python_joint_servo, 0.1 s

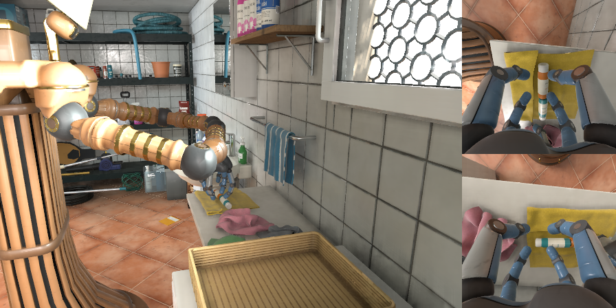R joints 37 76 -90 110 76 -94 26, 617 -83 84, 0 0 -100, 68 73 0, 58, tips 0 -39 179, 38 0 178, 0 38 179, -39 0 179. L joints 35 77 -91 105 77 -92 -64, 648 86 75, 0 0 -100, 68 73 0, 57, tips 0 38 178, 39 0 179, 1 -38 179, -38 0 179. Torso joints 280. Base. Camera 264 -1393 611, 29 92 -25, 95 -31 -1
right.servo_j([0.640, 1.323, -1.577, 1.922, 1.334, -1.645, 0.455])
right.gripper.move(0.058)
right.move_thumb(0.000, -0.039, 0.179)
right.move_index(0.038, 0.000, 0.178)
right.move_middle(0.000, 0.038, 0.179)
right.move_ring(-0.039, 0.000, 0.179)
left.servo_j([0.614, 1.342, -1.593, 1.829, 1.339, -1.610, -1.111])
left.gripper.move(0.057)
left.move_thumb(0.000, 0.038, 0.178)
left.move_index(0.039, 0.000, 0.179)
left.move_middle(0.001, -0.038, 0.179)
left.move_ring(-0.038, 0.000, 0.179)
torso.move(0.280)
base.move(0.000, 0.000, 0.000)

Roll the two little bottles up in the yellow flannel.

right.servo_j([0.627, 1.329, -1.586, 1.916, 1.336, -1.633, 0.464])
right.move_middle(0.000, 0.039, 0.179)
right.move_ring(-0.038, 0.000, 0.179)
left.servo_j([0.642, 1.357, -1.598, 1.872, 1.356, -1.613, -1.096])
left.move_index(0.038, 0.000, 0.178)
left.move_middle(0.001, -0.039, 0.179)
left.move_ring(-0.039, 0.000, 0.178)
